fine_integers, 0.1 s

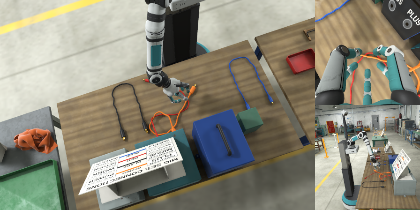R 520 -190 137, 28 47 -84, 7 -88 -47, 53, tips 0 -35 147, 34 -11 146, 20 28 147, -20 28 146, -33 -11 146. Base. Camera 1017 -365 1490, -34 2 -94, 33 94 -10
52033,-18985,13663,-26163,8,-3915,5341,0,-3472,14669,3357,-1099,14644,1993,2827,14661,-2028,2828,14650,-3338,-1059,14622,0,0,0

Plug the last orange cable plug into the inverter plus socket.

50898,-16782,13180,-26981,-3285,-2378,5363,0,-3498,14632,3361,-1106,14639,2048,2845,14629,-2016,2878,14646,-3344,-1066,14617,-13,0,-2
